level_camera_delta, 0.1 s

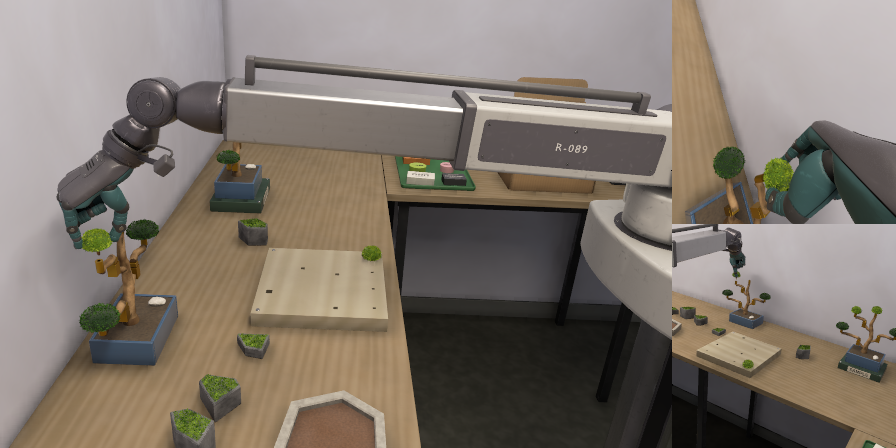R -351 402 792, -7 98 19, -88 3 -48, 15, tips 15 22 122, 15 71 123, 7 32 71, -8 28 65, -17 31 56. Base. Camera 622, 1 42 91, 100 -3 0

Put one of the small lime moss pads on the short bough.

R498505499499499498485t501512498i501488498m500500500r500500500l500500500 B500500500
